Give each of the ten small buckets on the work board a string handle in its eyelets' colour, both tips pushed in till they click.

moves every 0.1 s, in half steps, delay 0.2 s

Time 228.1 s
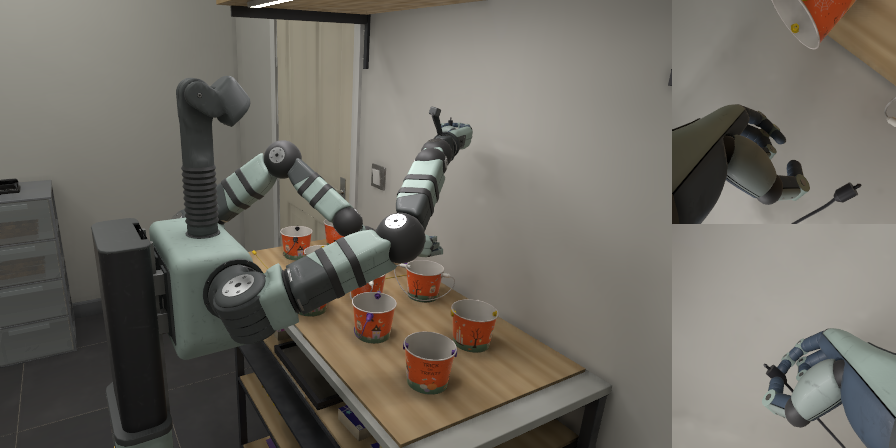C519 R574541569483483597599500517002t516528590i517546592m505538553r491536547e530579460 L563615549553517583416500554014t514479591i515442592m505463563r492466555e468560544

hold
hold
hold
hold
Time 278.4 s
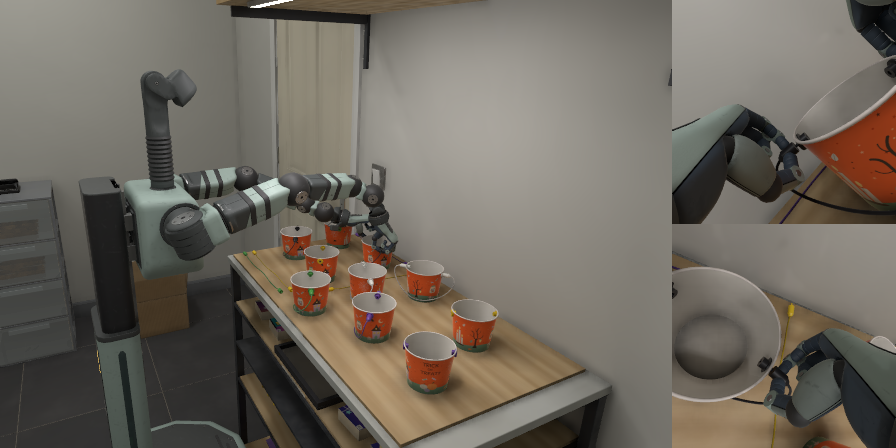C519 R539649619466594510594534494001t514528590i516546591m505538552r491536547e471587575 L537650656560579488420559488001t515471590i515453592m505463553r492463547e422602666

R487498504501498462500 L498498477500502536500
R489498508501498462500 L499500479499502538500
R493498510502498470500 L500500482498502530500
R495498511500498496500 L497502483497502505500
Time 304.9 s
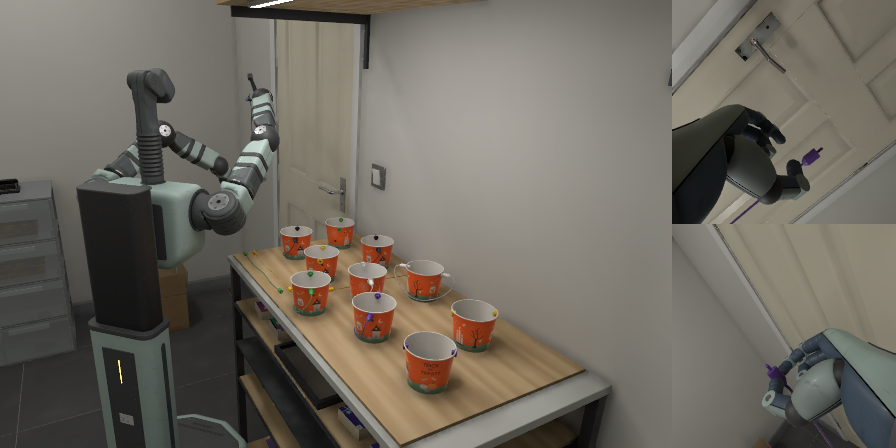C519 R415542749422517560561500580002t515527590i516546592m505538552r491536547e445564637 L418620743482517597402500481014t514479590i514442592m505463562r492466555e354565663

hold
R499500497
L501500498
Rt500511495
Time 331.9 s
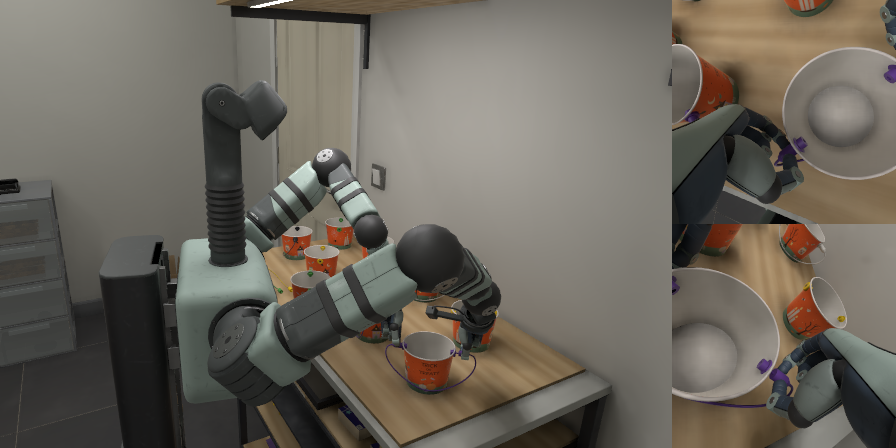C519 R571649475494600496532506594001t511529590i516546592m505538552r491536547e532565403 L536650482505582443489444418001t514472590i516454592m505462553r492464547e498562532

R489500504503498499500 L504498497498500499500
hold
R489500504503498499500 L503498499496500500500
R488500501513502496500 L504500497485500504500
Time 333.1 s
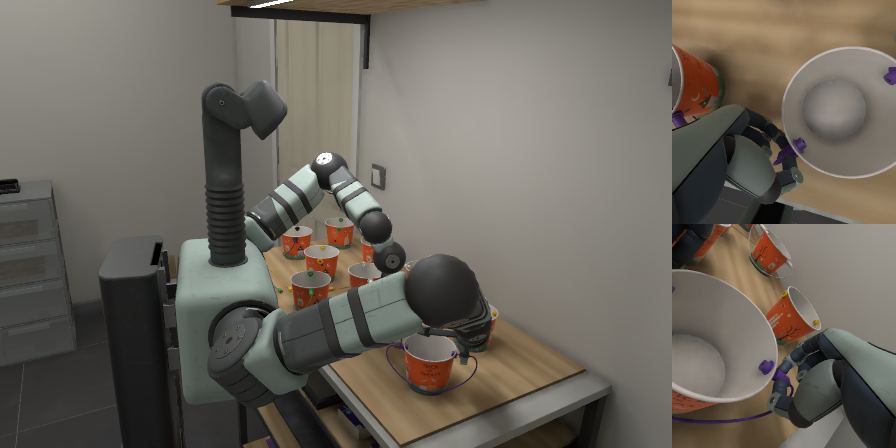C519 R571649475503599514539486591001t511529590i516546592m505538552r491536547e534569390 L537650481502572431492431428001t513472590i516454591m505462553r492464547e496566541

R486502502469500509500 L509498496486500502500
R487502504492500503500 L508498497496500500500
R486502506515498496500 L507498499516500495500e513494469
R485502499518498496500t509516493
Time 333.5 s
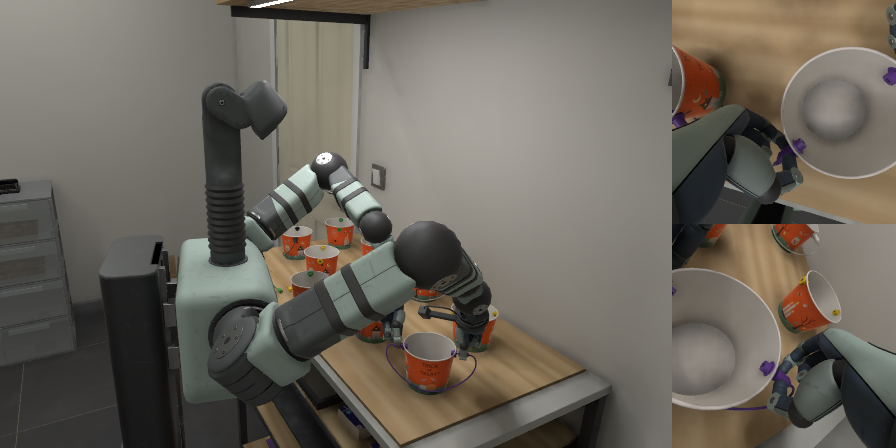C519 R570649475497600492540509591001t511529590i516546592m505538552r491536547e531563403 L537650482502572431492431428001t513472590i516454592m505462553r492464547e496566541

R486502497509498500500 L509498491508498497500
hold
hold
hold
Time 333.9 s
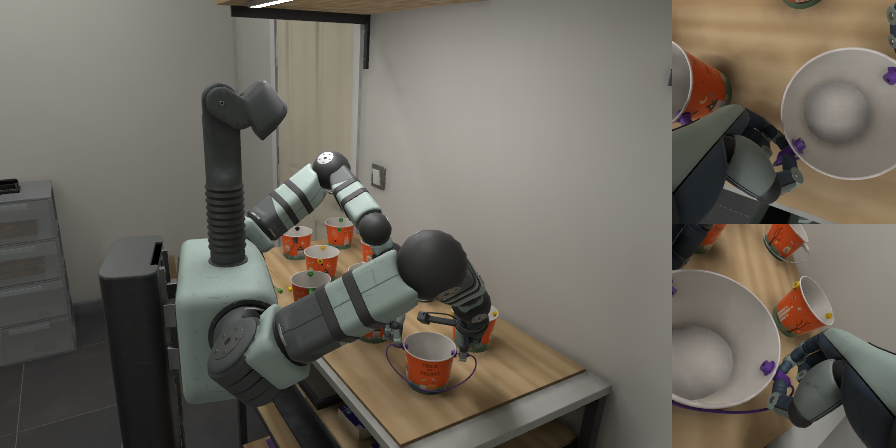C519 R570649474499600501540499592000t511529590i516546592m505538552r491536547e532565398 L537650482503578438491439422001t513472590i516454592m505462553r492464547e498565537

hold
R483502503515498496500 L506500496486500502500
R482502504528498494500 L508500497476500504500
R483504503533498492500 L510498498493500501500
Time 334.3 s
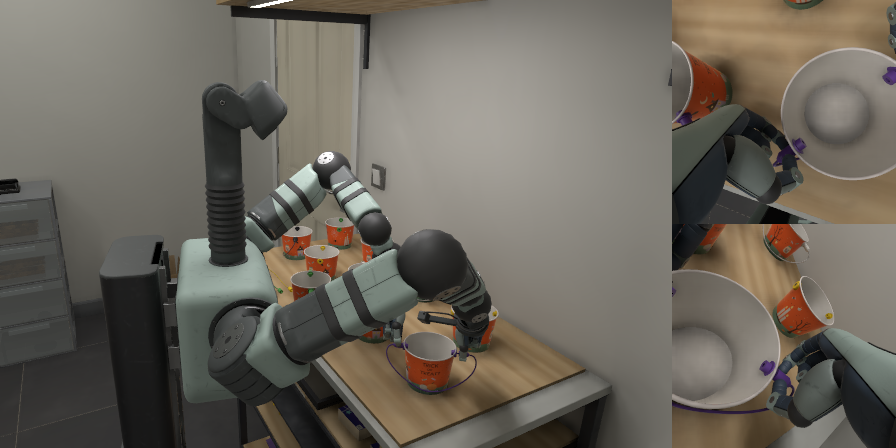C519 R570649475499600501540499592000t511529590i516546592m505538552r491536547e532565398 L537650482504578438491438422001t513472590i516454592m505462553r492464547e498565537

R483504503530498493500 L510498498513500496500
R481504502509498500500 L510498494504498497500t504483491
R482504504483496507500 L509500496486498502500
R486502511467496508500 L508500502494500499500
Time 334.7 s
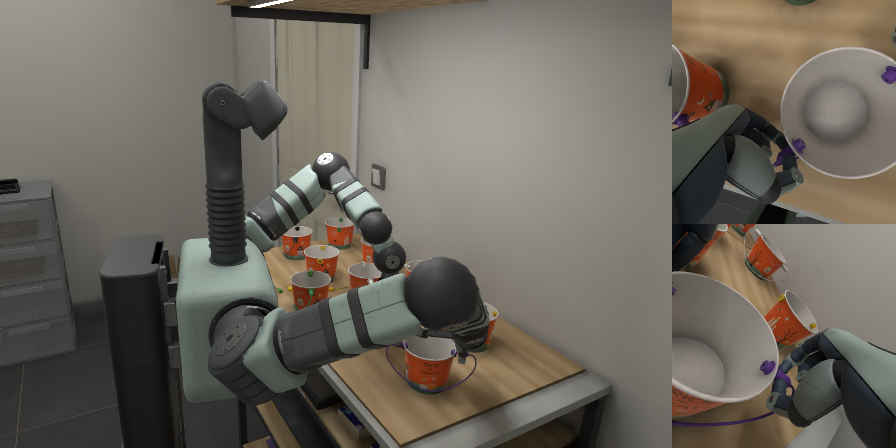C519 R570649475505597523540477589001t512529590i515547592m505538552r491536547e534570388 L537650482503576436491436424001t513472590i516454592m505462553r492464547e497566539

R487502513464498509500 L507498504512500495500
R487502507464500509500 L505498498503500499500
R488502501469500509500 L507500495487500503500
R487502503492498503500 L506500496496500500500
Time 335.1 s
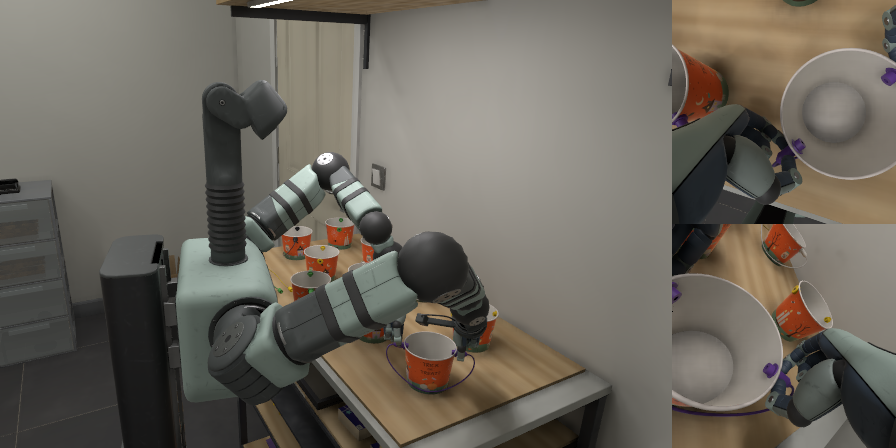C519 R570649476500600505539496592001t512529590i516546592m505538552r491536547e532565396 L537650482503575434491435425001t512472590i516454592m505462553r492464547e497566539

R487502504515498496500 L505498498516500495500
R487504500517498497500 L505498494518500496500
Rt509516492
L505500498501500498500
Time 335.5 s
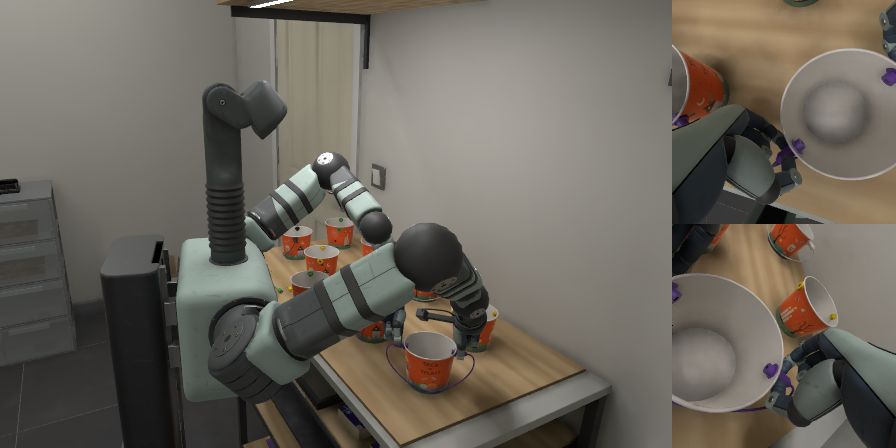C519 R569649475499600500540501592001t512529590i516546592m505538552r491536547e531564400 L537650482503577437490437423001t512471590i516454592m505462553r492464547e498566538

R487502507500500500500 L506500501
hold
hold
hold
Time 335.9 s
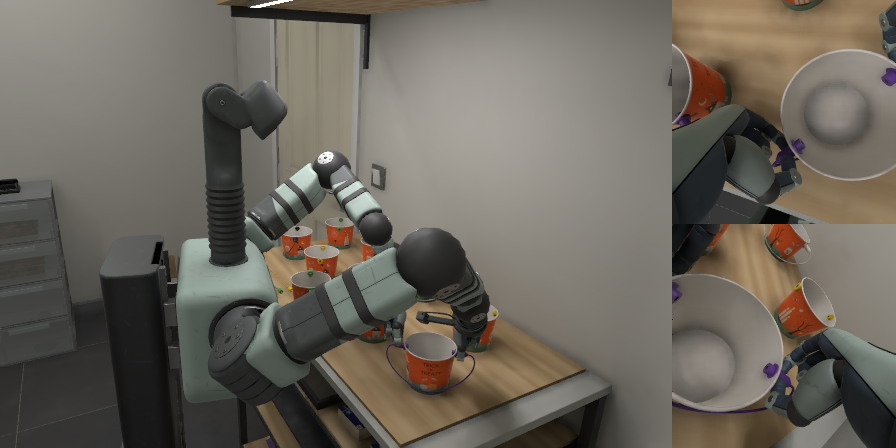C519 R570649475499600501540499592001t513529590i516546592m505538552r491536547e532564398 L538650482503578438490438422001t512471590i516454592m505462553r492464547e498565536

R488502505500492500500 L503500499498504499500
R493502505500484500500t507512495i503486490 L500500500498508499500t504487494i503513492
R496502504500482500500t502504499i501495497 L500500500500508500500t501496498i501505498
R496502504499486502500t499500500i500501500 L498500499501508498500t499500500i500500501
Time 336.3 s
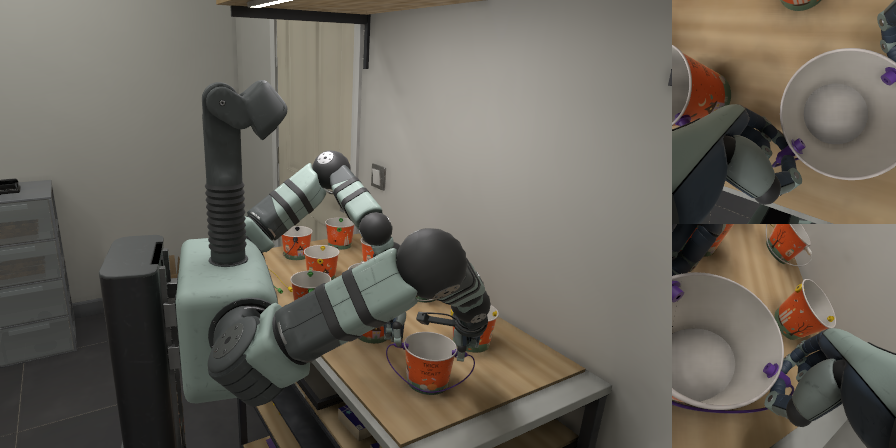C519 R570649475499600501537499593001t513529590i516546592m505538552r491536547e532564398 L537650482503578437489438422001t512471590i516454592m505462553r492464547e498565537

R495502502499492502500t499499500 L498500499t499500500i500499500
R495502502500496500500i500501500e505510498 L497500501t500500499
Rt500499500i500501500 Lt500501500i500499499
Rt501497500i500503500 Lt500503499i500497499
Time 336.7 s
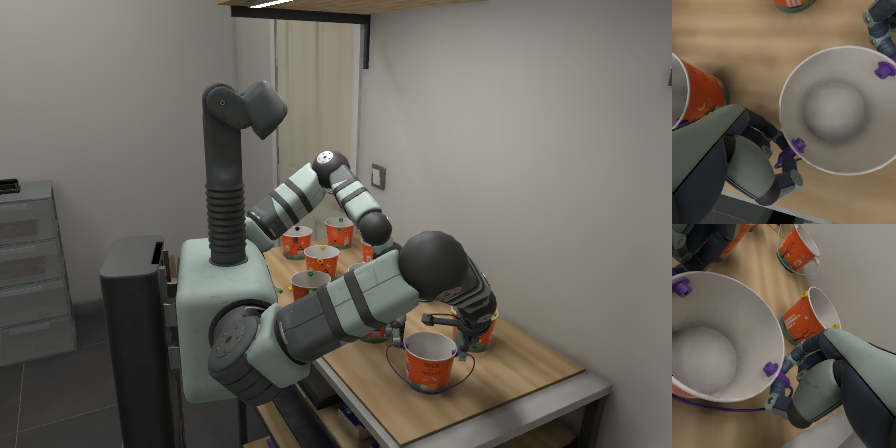C519 R570649476499600501529500596003t512527591i515548593m505538552r491536547e533565399 L537650482501578438485438423003t512473590i515453593m505462553r492464547e497564537

R498498499t501493500i499508499m500499503r500499502 L499498502t500507501i499491499m500501503r500501502
R498494499t501491501i499510499m500500505r500499504 L498494504t501510501i499490499m500501506r500501504
R501476498t501495500i499507499m500500506r500499504 L495478511t502505501i499493500m500501506r500501504
R504458497t501500500m500500505r500499505 L491462518t502500500m500500505r500501505
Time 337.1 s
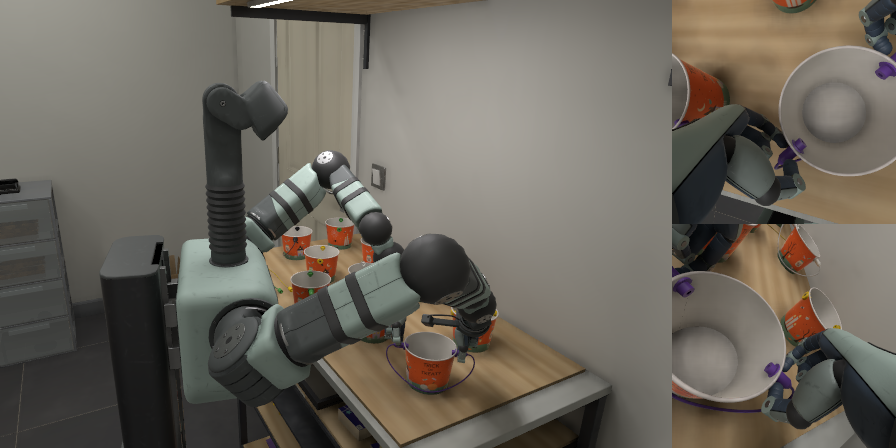C519 R569649476499600501528499596011t513522591i515553592m505537554r491536548e533566398 L537650483500578438485438423011t512478590i515447591m505463555r492464548e497565537

R517444493500502500500m500500505r500499504 L482444513t501497500m500500504r500501504
R527442487500506500500t500502499i500499500r500499504 L475434505500502500500r500501504
R526448471502518501500m500500502 L478428509504510496500
R515458456503530504500t500501500 L487432518509520491500
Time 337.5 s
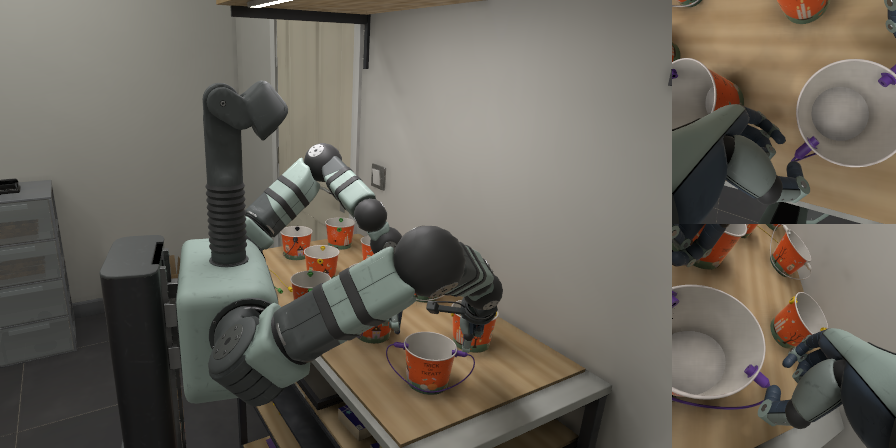C519 R572640475499600501529499596015t514520591i514558591m505537561r491534554e531563397 L535641485501578437485438423015t514480590i514442591m505463561r492466554e493561540

R505466451504534504500 L500450531513526488500
R499470453504536504500 L512470539513530487500
R498474454504536504500 L517480547514532485500e482494513
R497476456503536504500 L519484547514532485500
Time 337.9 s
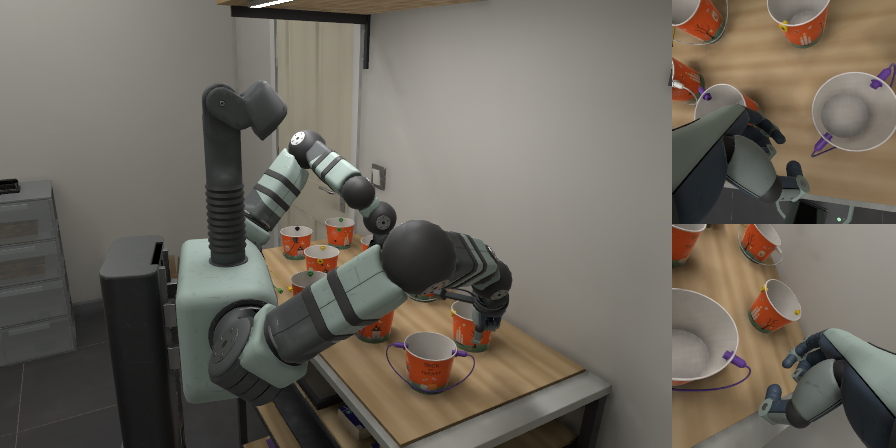C519 R575632466497600504548498587014t514521591i514557591m505537562r491534556e526559390 L534629490497582443470445422014t514480590i514442591m505463562r492466556e483553540

R496476455503538504500 L517484547515530483500
R496474455503538504500 L516484544513530482500
R497472453504536504500e478494469 L516484544513532484500
R497474453504536504500 L518482545514532485500
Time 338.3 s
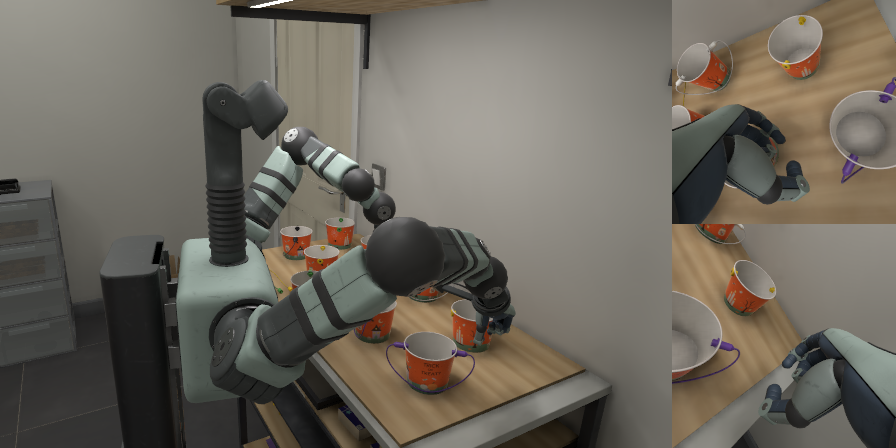C519 R575627457495600508570498571014t514521591i514557591m505537562r491534556e520556383 L538626500495588453447458427014t514480590i514442591m505463562r492466556e479552544

R497476453504536504500 L518482545514530485500
R497476453503536504500 L516484544515530483500
R496474455503534504500 L515484546513530482500
R496474460503534504500 L515484546513532484500
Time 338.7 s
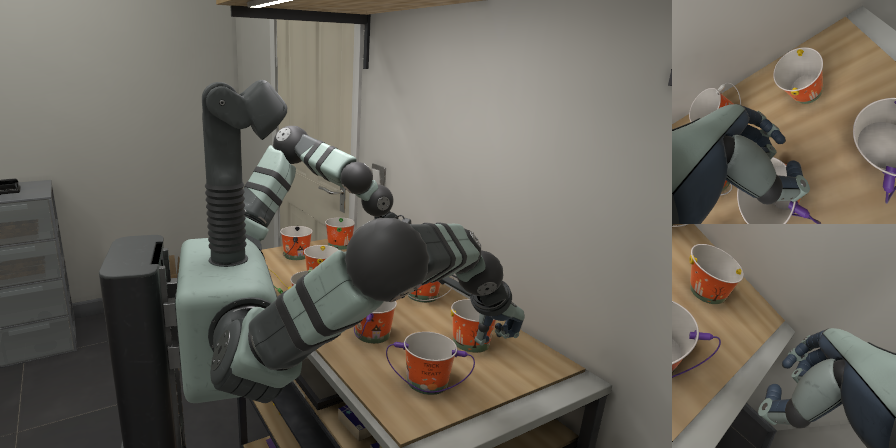C519 R575622447494599513587498550014t514521591i514557591m505537562r491534556e515554376 L542623510495593463427471438014t514480590i514442591m505463562r492466556e474552548

R495480466503528504500 L515484546514530485500
R497486474501522503500 L516484544514530485500
R499492484 L516484544514530485500
L515484541513530484500
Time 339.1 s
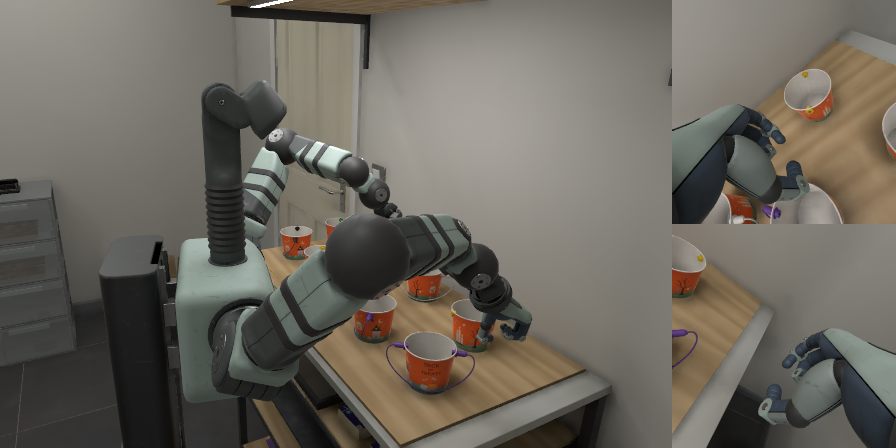C519 R574617439495598517596500529014t514521591i514557591m505537562r491534556e509552372 L546620520499596474412486454014t514480590i514442591m505463562r492466556e468554554

R498498499500500500500 L511488537511524488500
L507490526509518491500
L503494513505510494500
L501496503
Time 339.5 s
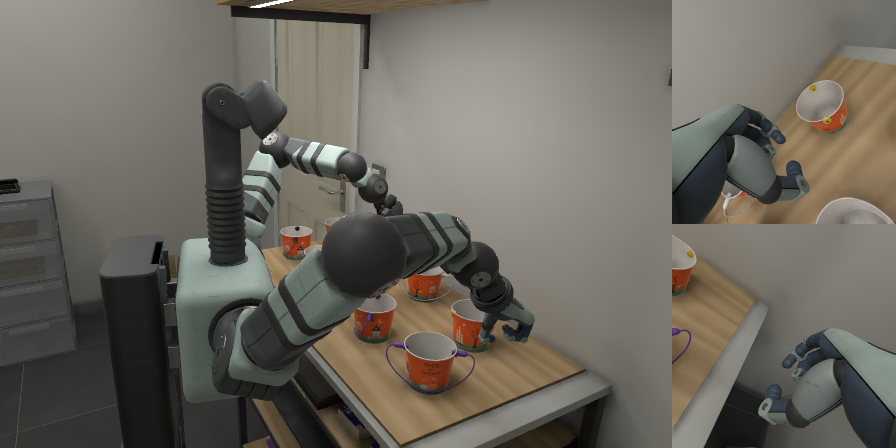C519 R574617438495598517597500526014t514521591i514557591m505537562r491534556e508551372 L549617529503598482404498471014t514480590i514442591m505463562r492466556e463558560

hold
hold
hold
hold
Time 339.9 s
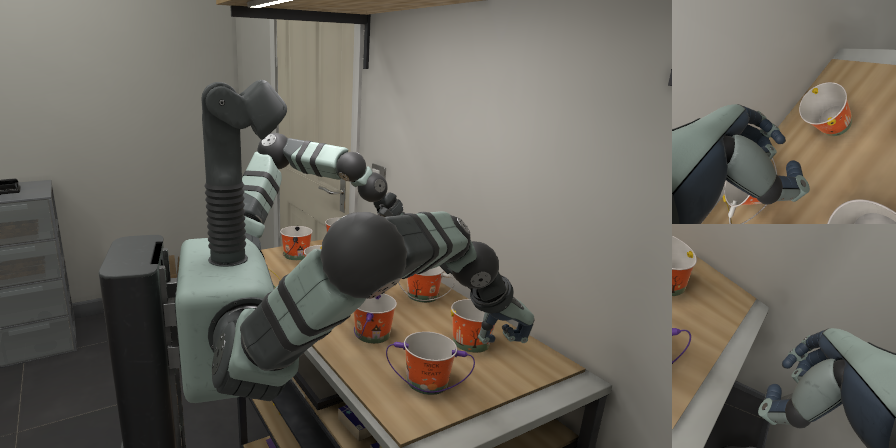C519 R574617438495598517597500526014t514521591i514557591m505537562r491534556e508551372 L550617530505598483403500474014t514480590i514442591m505463562r492466556e462559561

hold
L496500498
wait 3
B499502495
B495509482
B490519464
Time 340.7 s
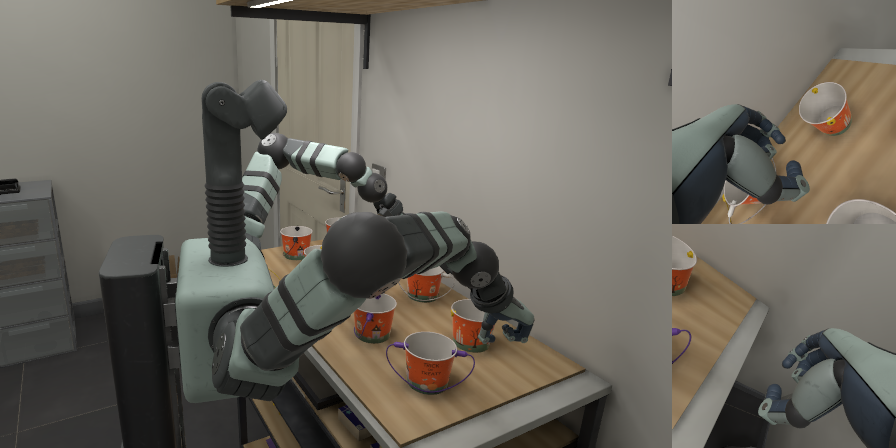C519 R574617438495598517597500526014t514521591i514557591m505537562r491534556e508551372 L549617530505598483403500474014t514480590i514442591m505463562r492466556e462559561

B487528448
B485533439
B484534437
B485531442
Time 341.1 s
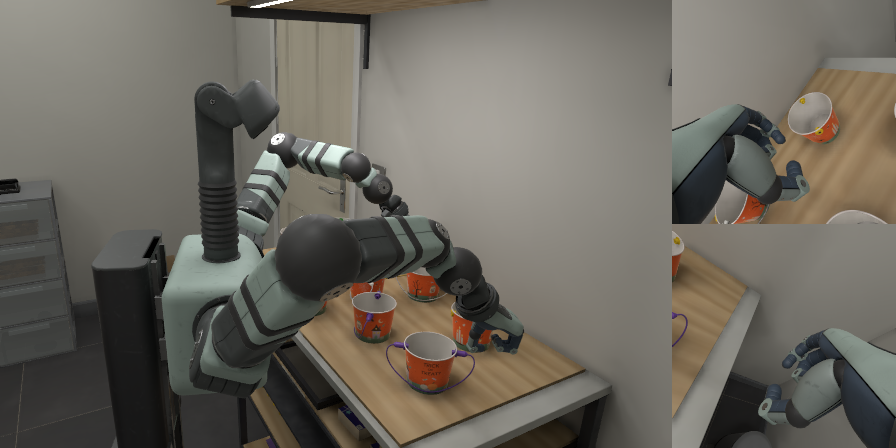C519 R566617429497598517599500515014t514521591i514557591m505537562r491534556e495551372 L552617523503598483401500485014t514480590i514442591m505463562r492466556e467559565

B488524454
R502502496 B493514473
hold
hold
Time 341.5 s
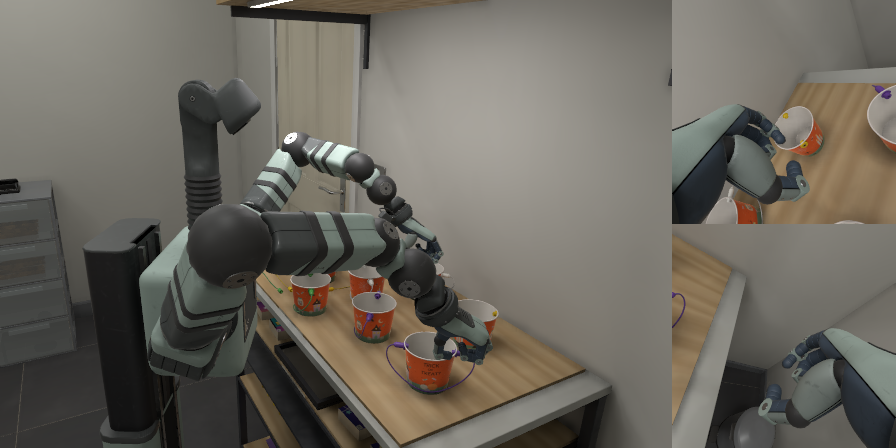C519 R553616422500599517600500500014t514521591i514557591m505537562r491534556e473551375 L552617517501598482400501500014t514480590i514442591m505463562r492466556e477559570

hold
hold
hold
hold
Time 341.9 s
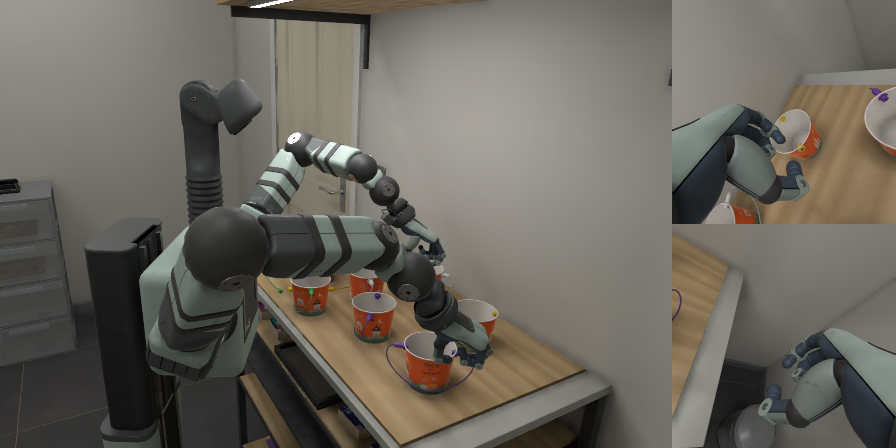C519 R552617420500598518600501499014t514521591i514557591m505537562r491534556e471551376 L554617515500598483400500501014t514480590i514442591m505463562r492466556e478559570

hold
hold
hold
hold
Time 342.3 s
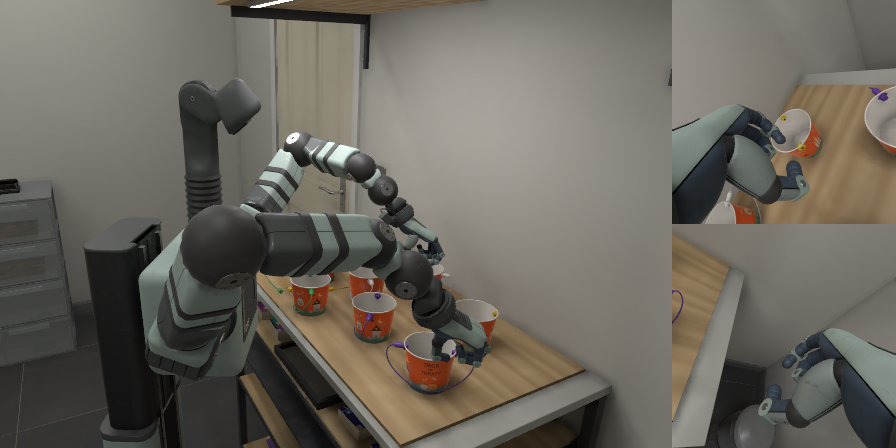C519 R552617421500598517600500499014t514521591i514557591m505537562r491534556e470551375 L553617516500598482400500501014t514480590i514442591m505463562r492466556e478559570

L499502520498490499500
L500508540499480497500
L502514559499470497500
L503516569497466496500
